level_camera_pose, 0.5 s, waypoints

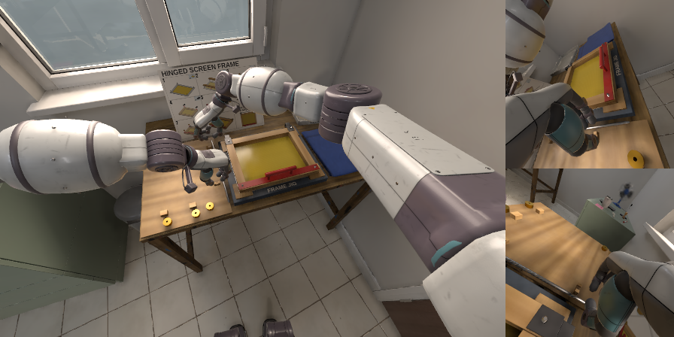R -190 601 612, 0 100 0, -96 0 -29, 6, tips 24 39 133, 26 77 135, 8 54 93. L -131 560 368, -11 99 6, -74 -4 -67, 21, tips 21 -38 154, 33 -79 155, 10 -79 155. Base. Head -8 54. Camera 640, 0 80 59, 100 0 0
R452650403500600500404500471006t500500500i500500500m500500500 L467640342489599506426496433021t500500500i500500500m500500500 B500500500 E500500

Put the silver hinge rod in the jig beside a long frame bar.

R452650403500600500404500471007 L462642367495599514406500465021
